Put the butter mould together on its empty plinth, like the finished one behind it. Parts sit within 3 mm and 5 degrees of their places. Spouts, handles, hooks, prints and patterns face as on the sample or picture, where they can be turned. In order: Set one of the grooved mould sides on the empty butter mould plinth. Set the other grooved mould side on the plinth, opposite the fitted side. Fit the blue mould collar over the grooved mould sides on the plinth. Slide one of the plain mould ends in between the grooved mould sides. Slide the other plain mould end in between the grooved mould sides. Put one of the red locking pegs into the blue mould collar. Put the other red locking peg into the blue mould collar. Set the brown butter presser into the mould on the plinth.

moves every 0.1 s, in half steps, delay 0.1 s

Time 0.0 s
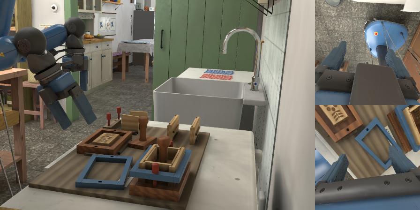C513 R458571478547588510574466442094e353541481 L432572581500600500464500407094e356538583

hold
B503500503
B510502511
B520503521
B527504528
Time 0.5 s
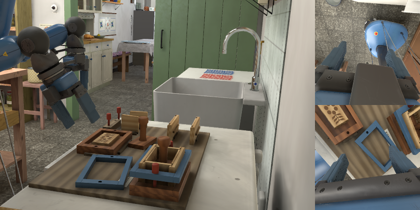C513 R461571480548587511575466444094e356541481 L433572582501600500466500406094e357538583

B531505532
B529505531
B524504526
B516503517
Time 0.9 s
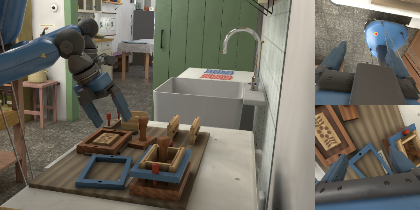C513 R481572489546588515580467451094e374541480 L443573588500600500475500403094e365538582

B506501507
hold
hold
hold
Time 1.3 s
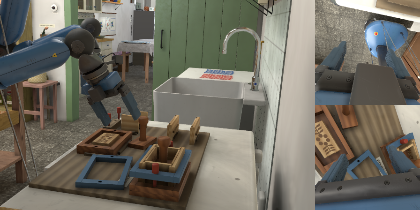C513 R483571492546588516581466453094e379541480 L443572589500600500477500403094e368538582

hold
hold
hold
hold
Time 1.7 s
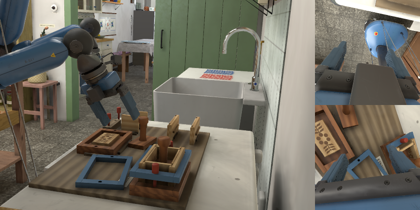C513 R483572491546588516581466453094e379541480 L444572589500600500477500403094e368538581

hold
hold
R500496492498496499500 L507500496503504495460
R501494483493490498500 L521500492506510490460
